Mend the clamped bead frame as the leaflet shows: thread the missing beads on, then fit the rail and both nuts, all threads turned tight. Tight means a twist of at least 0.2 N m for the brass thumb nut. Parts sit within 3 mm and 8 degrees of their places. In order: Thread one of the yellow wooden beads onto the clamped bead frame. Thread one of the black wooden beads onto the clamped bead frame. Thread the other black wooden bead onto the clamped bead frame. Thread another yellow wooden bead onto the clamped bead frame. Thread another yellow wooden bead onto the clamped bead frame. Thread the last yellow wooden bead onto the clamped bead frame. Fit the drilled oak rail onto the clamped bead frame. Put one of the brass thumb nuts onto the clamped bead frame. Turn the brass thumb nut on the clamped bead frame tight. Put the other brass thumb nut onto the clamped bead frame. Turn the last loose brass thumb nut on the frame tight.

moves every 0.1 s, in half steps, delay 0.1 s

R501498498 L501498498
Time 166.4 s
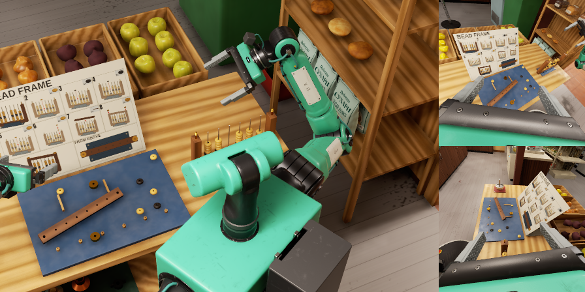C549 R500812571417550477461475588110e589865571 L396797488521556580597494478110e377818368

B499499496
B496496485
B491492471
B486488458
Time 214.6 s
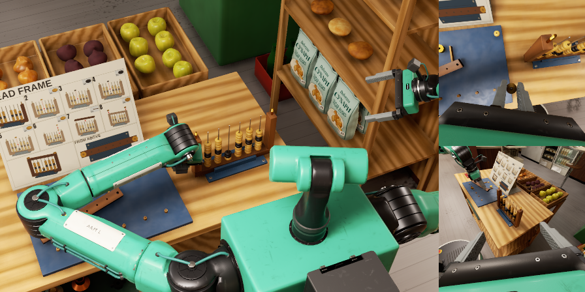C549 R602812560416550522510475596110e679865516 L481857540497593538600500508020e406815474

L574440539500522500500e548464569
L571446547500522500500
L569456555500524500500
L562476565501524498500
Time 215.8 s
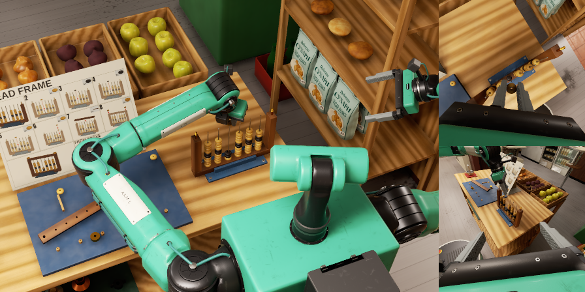C549 R602812560416550522510475596110e679865516 L511849573511593536595500470020e430812501

hold
L501500502
L503502509
L505502512
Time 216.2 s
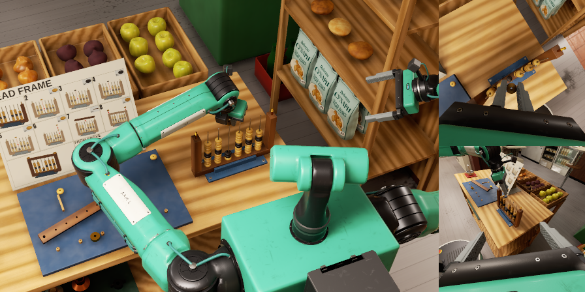C549 R603812560416550522510475596110e679865516 L511849574511593536595500470020e431813501

L503502509
L501506504
L500512500
L499514498
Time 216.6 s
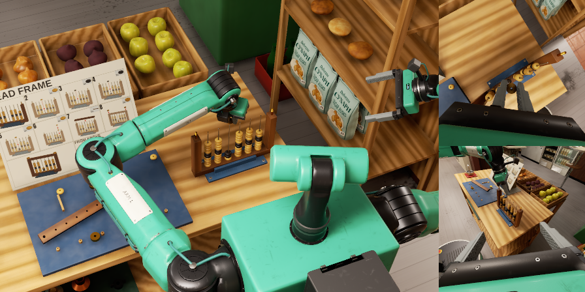C549 R603812560416550522510475596110e679865516 L512851576511593536595500470020e432814502

L499514498
L499520498
L499526496
L499530496
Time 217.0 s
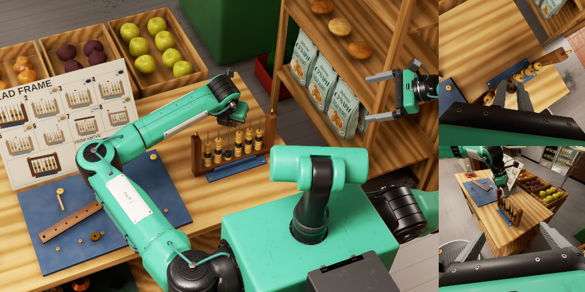C549 R603812560416550522510475596110e679865516 L512855576511593536595500470020e431816502

L499528498
L499516498
L499502498500500500497
hold
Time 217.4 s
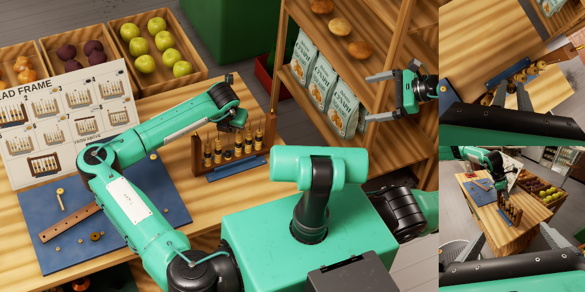C549 R603812560416550522510475596110e679865516 L512860576511593536595500470020e431818502

hold
hold
hold
L499498498500500500507
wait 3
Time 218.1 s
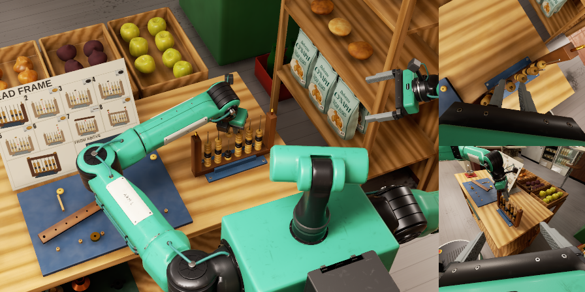C549 R603812560416550522510475596110e679865516 L512860576511593536595500470027e431818502

L499488496
L499472496
L495450496
L485428495500498500500
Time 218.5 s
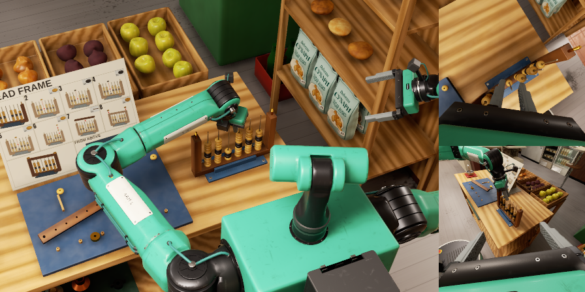C549 R603812560416550522510475596110e679865516 L512856576511593536595500470027e431815502

L458434487500494500503e475462480
L423462478502488501500
L397484473502484499504
L390494470501484498500
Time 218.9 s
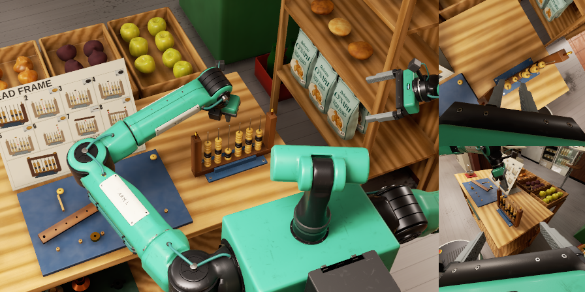C549 R603812560416550522510475596110e679865516 L500845573509592537597500476031e421810493

L390496470500484500500
L392496471502482501500
L392500469502482501503
L390506468502484501500
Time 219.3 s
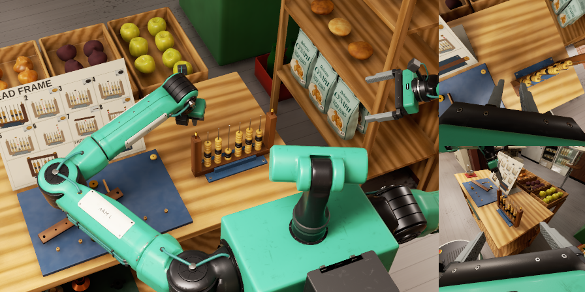C549 R603812560416550522510475596110e679865515 L476845567504592539599500489034e408812478

L392512471502484501500
L394520472500484500500e463508430
L396524470500484500500
L396528470502484501500
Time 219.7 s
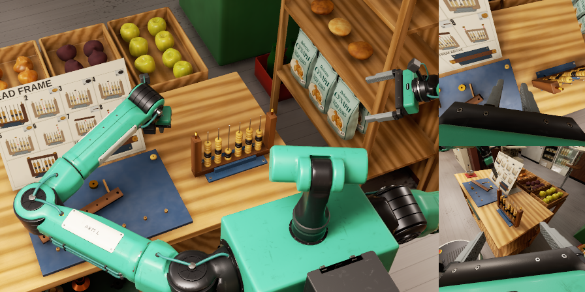C549 R602812560416550522510475596110e679865516 L452848561500592540600500501034e399814461

L398536471502484501500
L400542471502484501500
L401544474502484501500
L403548474502486501500
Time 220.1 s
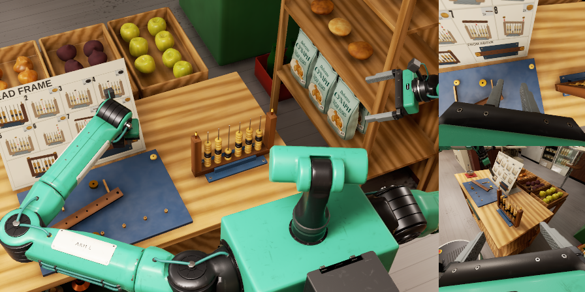C549 R602812560416550522510475596110e679865516 L430857555495591541599500513034e394819446

L406552473502486501500e490510451
L408554472502486501500
L408554474502484501500
L408554474502484501500
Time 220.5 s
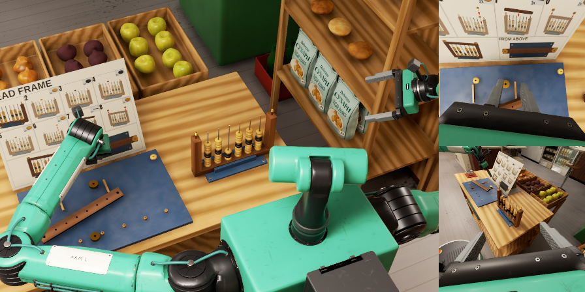C549 R602812560416550522510475596110e679865516 L409869549490591541597500524034e392822435

L410554474502486501500
L415556476502488501500
L435554480501490502500
L466546488
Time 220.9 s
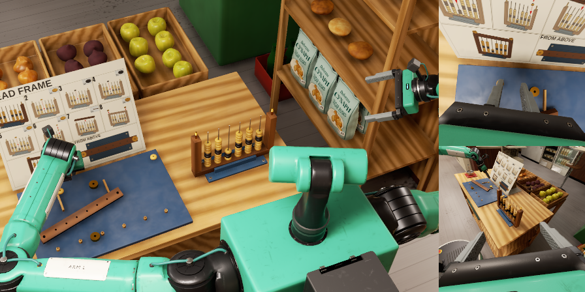C549 R602812560416550522510475596110e679865516 L389882544486590541594500534034e392825429

L489528495500498500500
L500510500
hold
hold
